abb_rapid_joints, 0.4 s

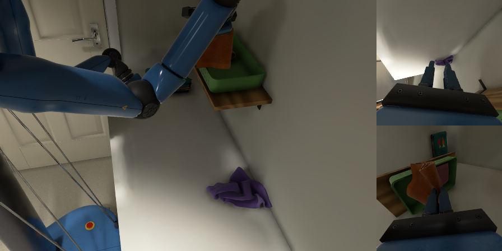R joints -20 51 89 33 -107 40, 634 114 1363, 22 64 -73, -8 76 64, 9. L joints 28 -14 113 42 -85 -112, 428 232 1001, 50 -49 -71, 86 22 46, 26. Torso joints 842. Base. Camera 304 -658 1759, 24 68 -70, 96 -27 7
T_ROB_R: MoveAbsJ [-20.3,51.2,88.9,33.4,-106.7,40.0], vmax, fine, tool0;
T_ROB_R: g_MoveTo 9.0;
T_ROB_L: MoveAbsJ [28.1,-14.0,113.4,42.3,-84.9,-111.5], vmax, fine, tool0;
T_ROB_L: g_MoveTo 25.7;
Set_torso [841.5];
Set_base [0.0,0.0,0.0];

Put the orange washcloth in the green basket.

T_ROB_R: MoveAbsJ [-21.8,60.7,66.0,34.8,-98.3,36.1], vmax, fine, tool0;
T_ROB_R: g_MoveTo 5.8;
T_ROB_L: MoveAbsJ [28.1,-14.0,113.4,42.4,-84.9,-111.6], vmax, fine, tool0;
Set_base [-0.1,-0.1,0.0];
